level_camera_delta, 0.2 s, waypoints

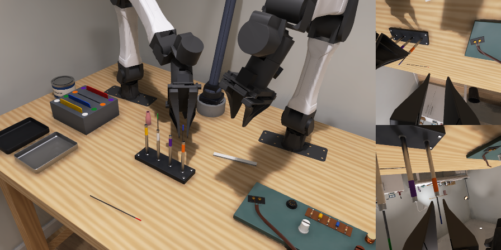R 6 466 630, 6 40 -91, 100 -1 5, 17. L 130 384 582, -40 90 -15, 69 19 -70, 30. Camera 596, 2 57 82, 100 -4 0

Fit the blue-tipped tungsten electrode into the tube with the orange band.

R500500500500500500503 L500500500
